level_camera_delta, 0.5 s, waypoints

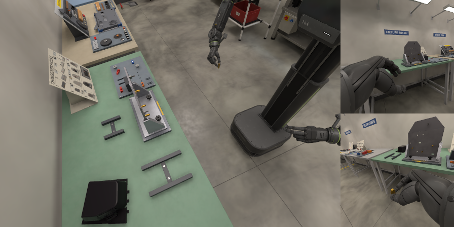R 238 695 846, 43 67 -61, -80 -3 -60, 1, tips 13 29 104, 14 48 105, 6 38 53, -9 36 47, -18 35 43. L 464 668 345, -55 61 57, 83 46 31, 30, tips 12 -18 104, 20 -61 106, 5 -61 106, -8 -34 56, -18 -33 50. Base. Camera 1701, -9 82 57, 99 11 0

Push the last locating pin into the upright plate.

R498500500500500500499t501511497i502488496m500500500r500500500l500500500 L498500500500501499500t500500499r500500498l500500500 B581461502
